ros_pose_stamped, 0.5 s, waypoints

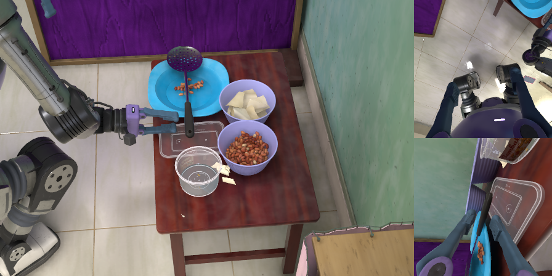R 392 -391 51, 72 -68 -18, -11 13 -98, 30. L 307 -27 314, 0 0 -100, 0 -100 0, 100. Camera -345 -1166 1271, 48 42 -77, 65 -76 -2
right_pose: {position: {x: 0.3916, y: -0.3910, z: 0.0506}, orientation: {x: -0.297, y: 0.707, z: -0.587, w: 0.259}}
right_gripper: {position: 0.0296}
left_pose: {position: {x: 0.3071, y: -0.0269, z: 0.3139}, orientation: {x: 1.000, y: 0.000, z: 0.000, w: 0.000}}
left_gripper: {position: 0.1000}

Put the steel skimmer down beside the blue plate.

right_pose: {position: {x: 0.3647, y: -0.3656, z: 0.1142}, orientation: {x: -0.299, y: 0.705, z: -0.589, w: 0.257}}
right_gripper: {position: 0.0704}
left_pose: {position: {x: 0.3070, y: -0.0269, z: 0.3141}, orientation: {x: 1.000, y: 0.000, z: 0.000, w: 0.000}}
